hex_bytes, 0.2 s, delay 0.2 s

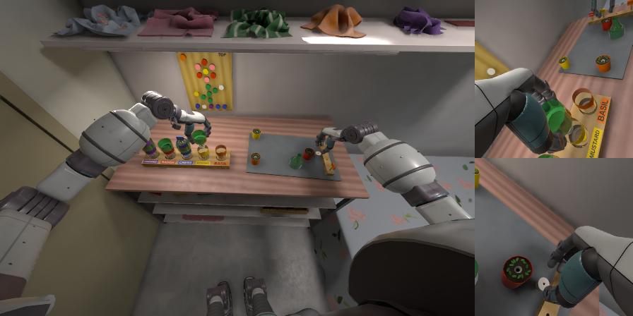R 476 670 586, 0 100 0, -5 0 100, 37, tips 21 29 153, 34 86 155, 9 87 154. L -186 555 554, -1 100 0, -70 -1 -71, 57, tips 21 -19 153, 34 -96 155, 9 -96 155. Base. Head -8 53. Camera 746, 0 80 61, 100 0 0

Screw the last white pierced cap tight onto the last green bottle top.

8017F7895800800800B0E8008008008008008008008008007FF7FE864800800800A6080984E80E8007D78028057D380D800800800800800
